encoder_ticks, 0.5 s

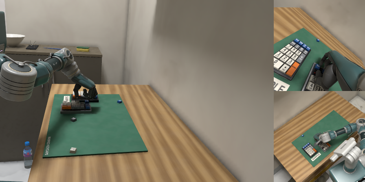R joints 69 35 -84 119 39 -82 74, 490 5 40, -3 1 -100, 98 18 -3, 9, tips 18 30 107, 18 63 108, 6 44 66, -10 41 59, -21 40 54. Torso joints 650. Base. Camera 634 -1065 463, 8 95 -32, 99 -5 9
2837,2444,1091,3397,2487,1121,2890,9,18,30,107,18,63,108,6,44,66,-10,41,59,-21,40,54,650,0,0,2048

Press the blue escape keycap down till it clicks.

2839,2449,1099,3404,2527,1106,2883,9,18,29,107,17,63,107,6,43,74,-10,41,64,-21,39,59,650,0,0,2048
